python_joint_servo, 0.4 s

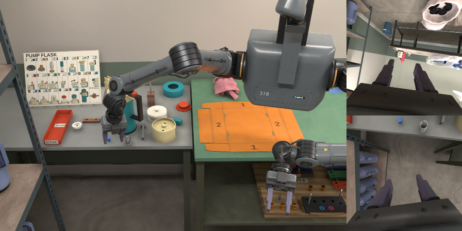R joints 120 11 114 103 39 23 117, 309 -659 918, -12 -20 -97, -54 83 -10, 58. L joints 71 28 -98 117 -9 -89 106, 537 20 924, 92 0 -39, 0 100 0, 49. Torso joints 335. Base. Camera 1417 -69 1876, -79 -23 -57, -26 96 -3
right.servo_j([2.097, 0.194, 1.992, 1.795, 0.687, 0.407, 2.039])
right.gripper.move(0.058)
left.servo_j([1.234, 0.484, -1.704, 2.050, -0.163, -1.559, 1.852])
left.gripper.move(0.049)
torso.move(0.335)
base.move(0.000, 0.000, 0.000)

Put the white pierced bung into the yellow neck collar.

right.servo_j([1.968, 0.383, 1.931, 1.668, 0.678, 0.308, 1.839])
left.servo_j([1.233, 0.483, -1.704, 2.050, -0.162, -1.561, 1.852])
